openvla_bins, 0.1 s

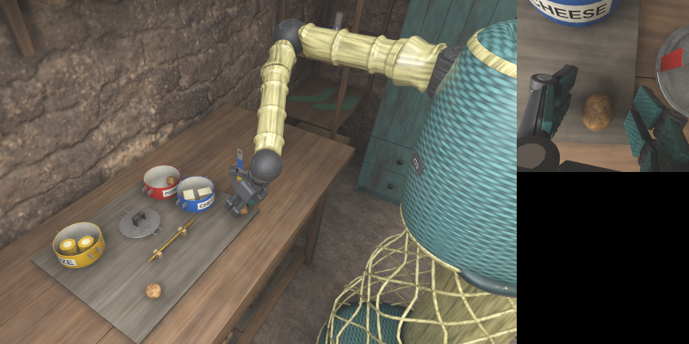R -58 102 1106, -35 52 78, 68 -44 59, 65. Base. Camera 824, 4 -77 -63

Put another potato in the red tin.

128 128 128 128 128 128 73 128 128 128
